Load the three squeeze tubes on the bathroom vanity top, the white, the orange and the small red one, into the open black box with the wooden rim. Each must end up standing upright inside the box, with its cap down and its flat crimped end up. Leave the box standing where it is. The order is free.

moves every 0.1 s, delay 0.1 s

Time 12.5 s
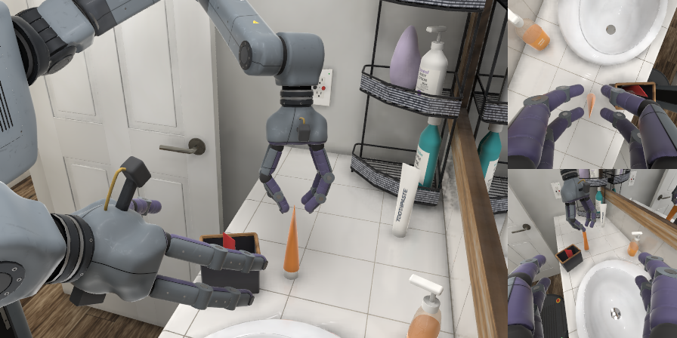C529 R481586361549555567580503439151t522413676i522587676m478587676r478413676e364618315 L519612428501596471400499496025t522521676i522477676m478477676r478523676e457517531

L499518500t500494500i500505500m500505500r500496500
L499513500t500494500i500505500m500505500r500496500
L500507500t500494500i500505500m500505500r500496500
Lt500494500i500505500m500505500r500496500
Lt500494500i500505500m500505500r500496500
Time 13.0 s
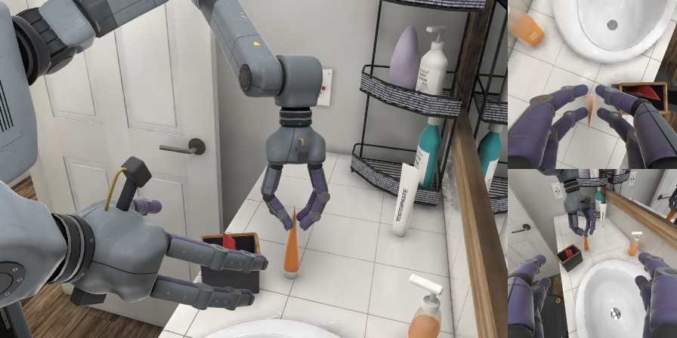C529 R481586361549555567580503439151t522413676i522587676m478587676r478413676e364618315 L519621428501596471400499496009t522512676i522484676m478484676r478517676e459519529

Lt500495500i500505500m500505500r500496500
Li500505500m500505500r500496500
Li500506500m500505500r500496500
Lm500505500r500495500
Lt500497499i500503499m500502499r500499500
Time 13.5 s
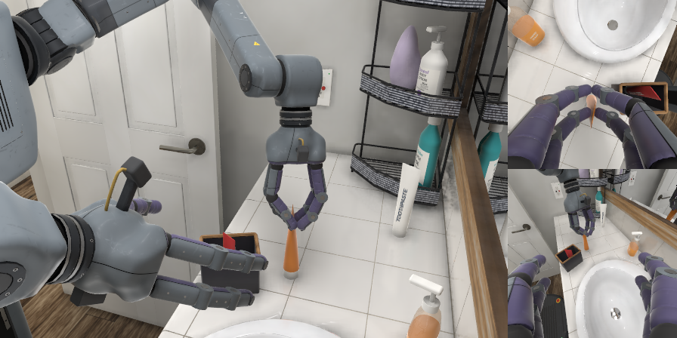C529 R481586361549555567580503439151t522413676i522587676m478587676r478413676e364618315 L519621428501596471400500496000t522507677i522490677m478490676r478512676e459519529

Lt500495498i500506497m500505498r500496498
Lm500505497
hold
hold
L500490500
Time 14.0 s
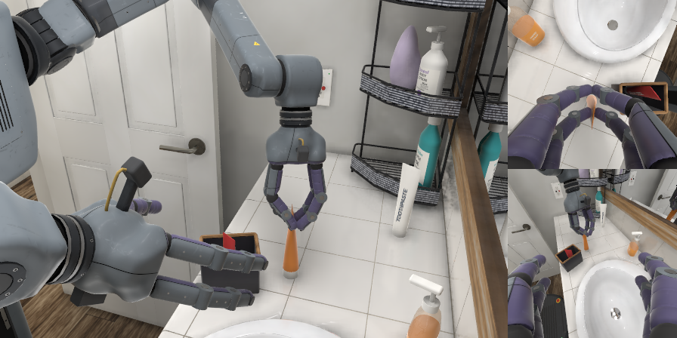C529 R481586361549555567580503439151t522413676i522587676m478587676r478413676e364618315 L519621428501596471400500496000t522506677i522491677m478492676r478512676e459519529

L500478500500499500500t500496498i500505497
L500467500500493500500
L499461500500487500500i500504498
L499462500500484500500t500497498
L499465500501482501500
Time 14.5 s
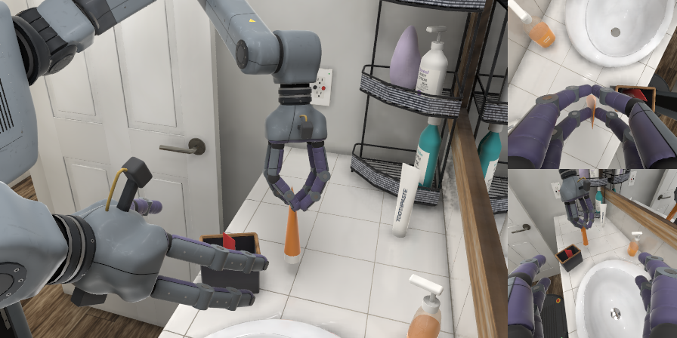C529 R481586361549555567580503440151t522413676i522587676m478587676r478413676e364618315 L520608428504596471401500486000t522506676i522490676m478492676r478512676e455515532

L498467500501482501500
L496468499500482501500
L493469500500482501500
L490469500501481501500
L484473499501481501500t500498498i500504498
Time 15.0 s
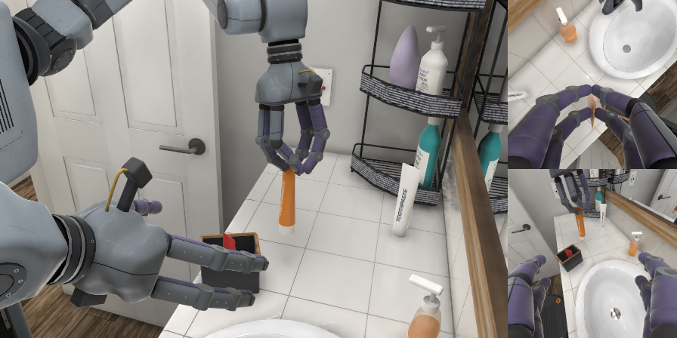C529 R481586361549555567580504440151t522413676i522587676m478587676r478413676e364618315 L518589428513596474412499453000t522506676i522490676m478492676r478512676e449507533

L478479497501482500500
L471489497501483500500t500498499
L467497497500484501500
L470501497500489501500
L476503497500495501500
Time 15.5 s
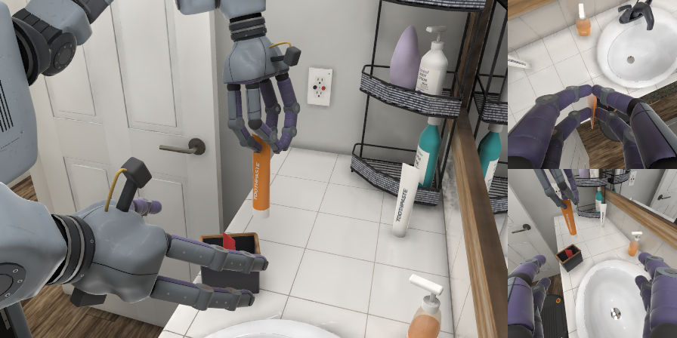C529 R481586361549555568580504440151t522413676i522587676m478587676r478413676e364618315 L505580427520596480433499426000t522507675i522491676m478492676r478512676e441499534

L487503498500498501500
hold
hold
L500499500
hold
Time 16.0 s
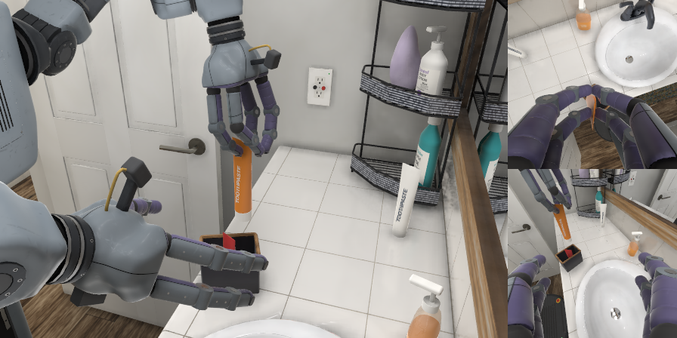C529 R481586361549555567580503439151t522413676i522587676m478587676r478413676e364618315 L499582426520596481437498422000t522507676i522491676m478492676r478512676e439498535

hold
hold
L500499500
hold
hold
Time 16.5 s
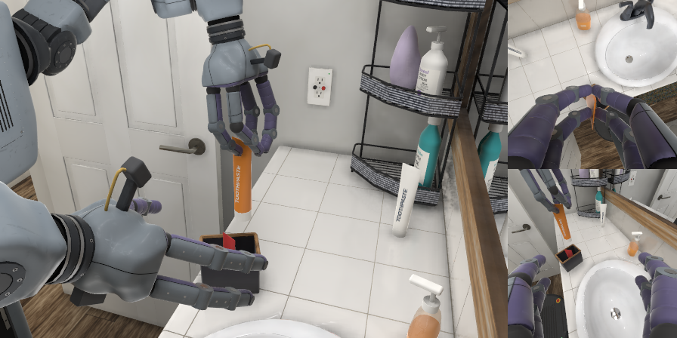C529 R481586361549555567580503439151t522413676i522587676m478587676r478413676e364618315 L498581426520596481437498422000t522507676i522491676m478492676r478512676e439498535

hold
hold
Li500503498
hold
Li500503499
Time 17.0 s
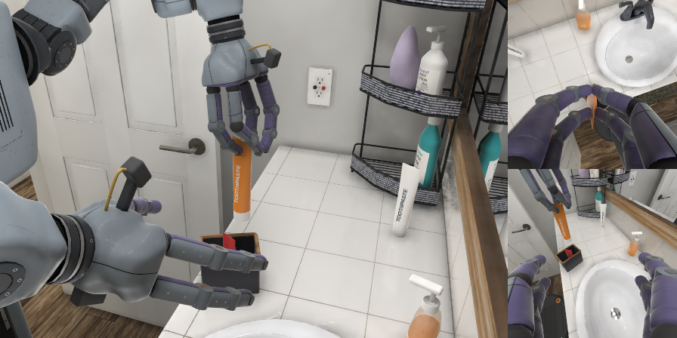C529 R481586361549555567580503439151t522413676i522587676m478587676r478413676e364618315 L498581426520596481437498422000t522507676i522491676m478492676r478512676e439498535

Lt500498499i500503499
hold
hold
hold
hold
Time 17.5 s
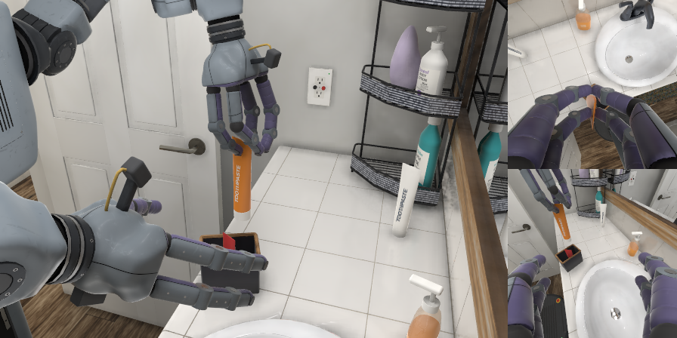C529 R481586361549555567580503439151t522413676i522587676m478587676r478413676e364618315 L498581426520596481437498422000t522506675i522490675m478492676r478512676e439498535

L499510500500501500500
L499521501500502500500
L500530501500503500500
L500536500500503500500
L500539500e512509498
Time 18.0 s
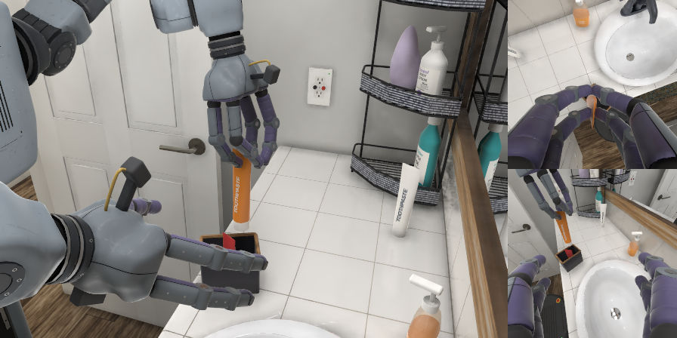C529 R481586361549555567580503439151t522413676i522587676m478587676r478413676e364618315 L498589426520596481435498424000t522506675i522490675m478492676r478512676e441499534

L500538500e512508497
L499538500
L499537500
L499532501
L500524501
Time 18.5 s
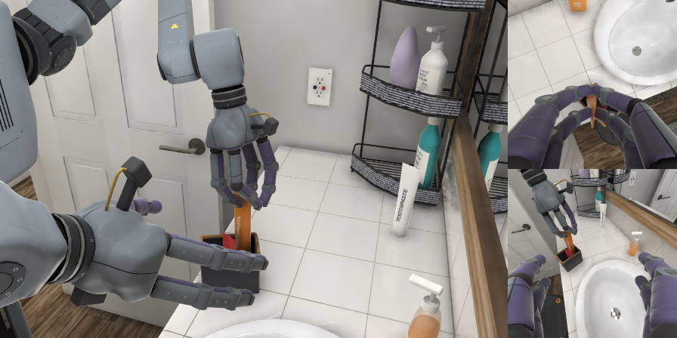C529 R481586361549555567580503439151t522413676i522587676m478587676r478413676e364618315 L498611426519596481434498425000t522506675i522490675m478492676r478512676e448503530

L500516500
L500511500
L499505500
hold
hold
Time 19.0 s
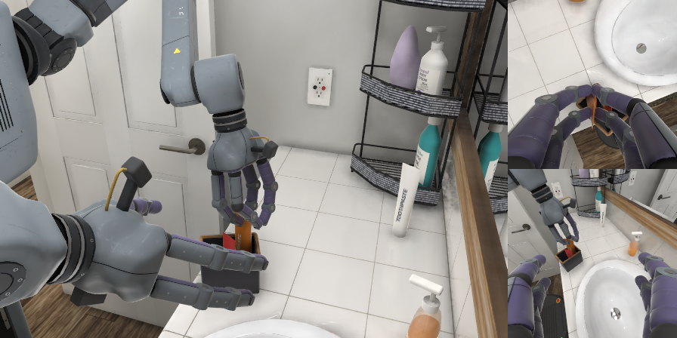C529 R481586361549555567580503439151t522413676i522587676m478587676r478413676e364618315 L498620426519596481434498425000t522506675i522490675m478492676r478512676e451504528

hold
hold
Lt500499499i500503499m500503499
Lt500504500i500499500m500499499r500500499
Lt500510500i500493500m500493500r500504500
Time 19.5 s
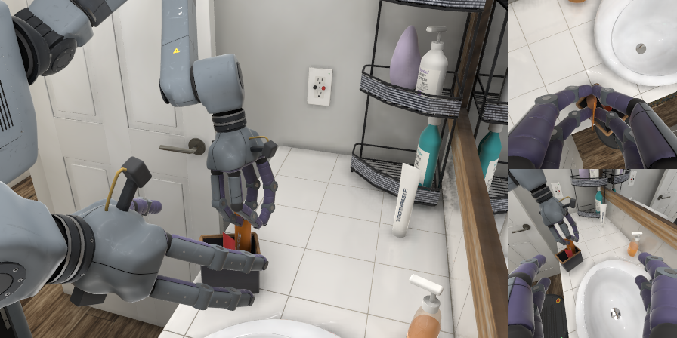C529 R481586361549555567580503439151t522413676i522587676m478587676r478413676e364618315 L498620426519596481434498425000t522507675i522490675m478492676r478512676e451504528

Lt500512500i500490500m500491500r500506500
Li500492501
hold
Lt500501500
hold
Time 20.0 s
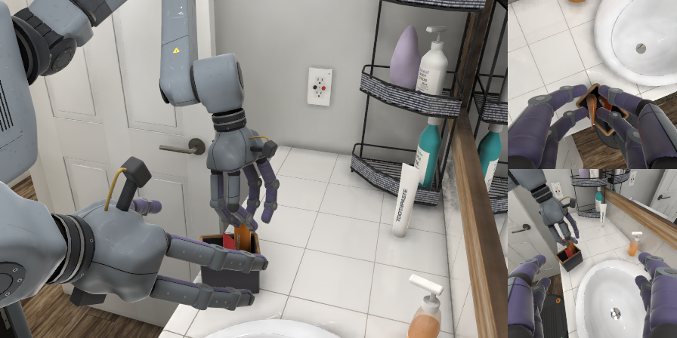C529 R481586361549555567580503439151t522413676i522587676m478587676r478413676e364618315 L498620426519596481434498425019t522519675i522481676m478483676r478518676e451504528

Lt500499501i500501500
hold
Lt500498500
Lt500499500
hold
L501501500
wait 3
L500488500t500507500i500494500m500493500r500507500
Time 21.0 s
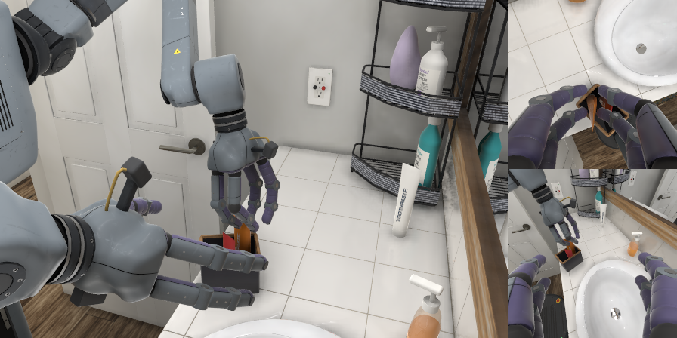C529 R481586361549555567580503439151t522413676i522587676m478587676r478413676e364618315 L498620426519596481434498425016t522518676i522482676m478482676r478518676e451504528

L501475501i500493500m500492500
L509468505
L520466509500500500500m500497500r500503500
L533473513t500501500
L542484517499501499500
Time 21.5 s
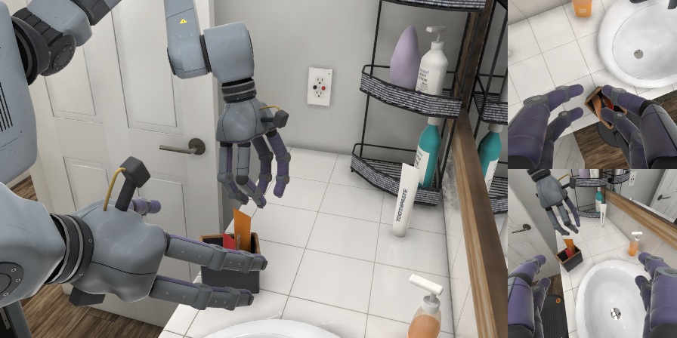C529 R480586361549555567580503439151t522413676i522587676m478587676r478413676e364618315 L505605429520596480434498425030t522525676i522475676m478475676r478525676e447503533

L547491519
L547494520500500499500
L546495520500500498500
L546496520499500497500
L546497520
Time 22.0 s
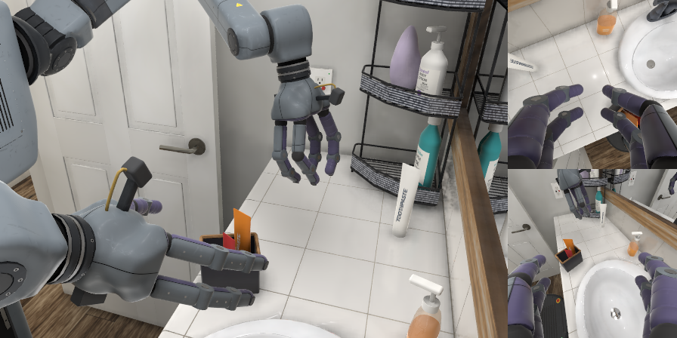C529 R481586361549555567580503439151t522413676i522587676m478587676r478413676e364618315 L530601440521595478433498426031t522525676i522475676m478475676r478525676e449507534

L547499520500500498500
L547500520499500498500
L547500520499500497500
L547500520499500497500
L546500519
